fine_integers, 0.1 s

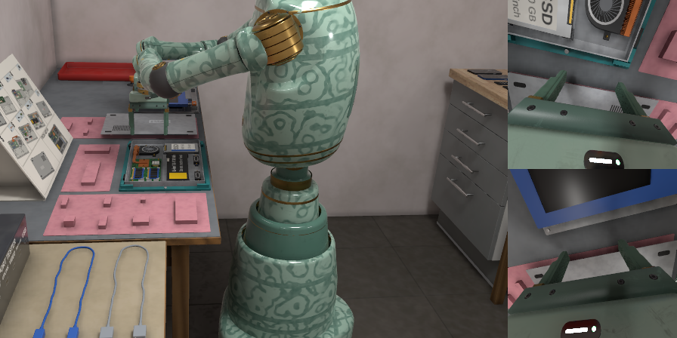R 491 -303 835, 2 -12 -99, -98 -18 0, 90. L 449 -73 834, -2 12 -99, 98 18 0, 91. Base. Camera 66 1577 1446, 3 -92 -40, -100 -5 5
49140,-30288,83476,23504,-19528,1439,9028,44937,-7322,83386,-19505,-23373,-1258,9063,0,0,0

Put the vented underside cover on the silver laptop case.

49087,-29802,82618,23507,-19535,1443,9028,44982,-7635,82634,-19513,-23386,-1259,9063,-4,9,-2
